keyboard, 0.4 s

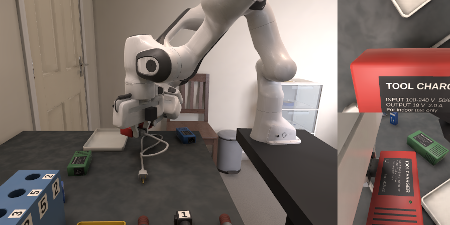R -75 248 804, -38 63 -67, -87 -1 48, 51. L -83 254 710, 0 100 -1, 55 1 83, 24. Camera 354, 0 26 97, 100 -2 0

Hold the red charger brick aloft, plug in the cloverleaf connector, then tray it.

R> a1 w2 e1 x11 L> d3 r1 s2 x24
